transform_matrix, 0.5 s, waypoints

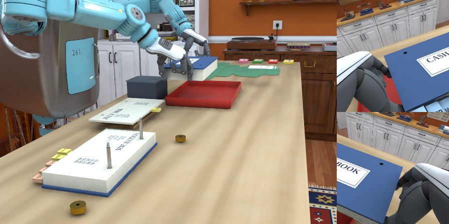R 546 -131 116, 0 45 -89, 100 -4 -2, 41, tips 7 10 123, 12 88 125, 6 43 72. L 546 132 120, 1 -46 -89, -100 -3 1, 41, tips 8 -10 124, 12 -89 125, 6 -43 73. Base. Camera 840 -1173 309, -29 92 -27, 96 29 -2
right matrix: 0.048 0.999 0.004 0.546 0.891 -0.044 0.451 -0.131 0.451 -0.018 -0.893 0.116; gripper: 0.041; thumb: 0.007 0.010 0.123; index: 0.012 0.088 0.125; middle: 0.006 0.043 0.072
left matrix: 0.036 -0.999 0.006 0.546 -0.889 -0.035 -0.457 0.132 0.457 0.012 -0.890 0.120; gripper: 0.041; thumb: 0.008 -0.010 0.124; index: 0.012 -0.089 0.125; middle: 0.006 -0.043 0.073
base: 0.000 0.000 0.000

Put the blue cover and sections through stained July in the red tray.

right matrix: 0.015 1.000 -0.006 0.543 0.882 -0.011 0.471 -0.121 0.471 -0.013 -0.882 0.120; gripper: 0.040; thumb: 0.015 0.008 0.125; index: 0.015 0.084 0.126
left matrix: 0.001 -1.000 -0.002 0.543 -0.880 0.000 -0.475 0.119 0.475 0.002 -0.880 0.124; gripper: 0.040; thumb: 0.016 -0.009 0.124; index: 0.015 -0.085 0.126
base: 0.001 0.081 0.004
